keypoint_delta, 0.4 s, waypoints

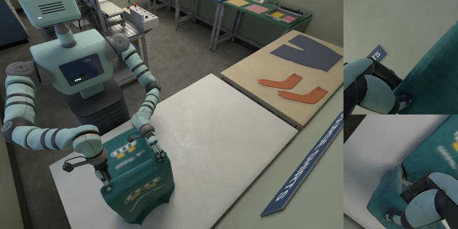R -214 620 164, 47 49 -73, -27 87 41, 4, tips 17 30 105, 17 47 105, 5 47 105. L -43 622 274, 47 50 -73, -27 87 42, 2, tips 12 -35 103, 16 -50 105, 2 -49 106. Base. Camera 928, 0 78 62, 100 0 0

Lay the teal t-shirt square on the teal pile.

R502501497498505502500497498t501533483i500480490m500491496 L502502497501496499498504503t504473485i500522490m501511495 B485501500
